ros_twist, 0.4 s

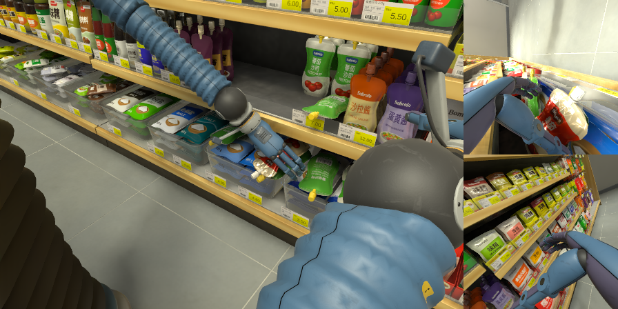R 798 -17 657, 45 86 -26, 89 -46 0, 116, tips 15 -27 139, 23 111 142, 6 111 142, -11 111 137. L 698 442 279, 48 32 -81, -46 89 8, 116, tips 15 27 139, 23 -111 142, 6 -111 142, -11 -111 138. Camera 468 -317 866, 10 81 -58, 99 -13 -2

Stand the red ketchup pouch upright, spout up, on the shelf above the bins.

right_twist: {linear: {x: 0.000, y: 0.000, z: 0.000}, angular: {x: 0.00, y: 0.00, z: 0.00}}
right_gripper: {position: 0.116}
right_thumb: {thumb_x: 0.000, thumb_y: 0.000, thumb_z: 0.000}
right_index: {index_x: 0.000, index_y: 0.000, index_z: 0.000}
right_middle: {middle_x: 0.000, middle_y: 0.000, middle_z: 0.000}
right_ring: {ring_x: 0.000, ring_y: 0.000, ring_z: 0.000}
left_twist: {linear: {x: -0.004, y: 0.008, z: 0.000}, angular: {x: 0.00, y: 0.00, z: 0.00}}
left_gripper: {position: 0.116}
left_thumb: {thumb_x: 0.000, thumb_y: 0.000, thumb_z: 0.000}
left_index: {index_x: 0.000, index_y: 0.000, index_z: 0.000}
left_middle: {middle_x: 0.000, middle_y: 0.000, middle_z: 0.000}
left_ring: {ring_x: 0.000, ring_y: 0.000, ring_z: 0.000}
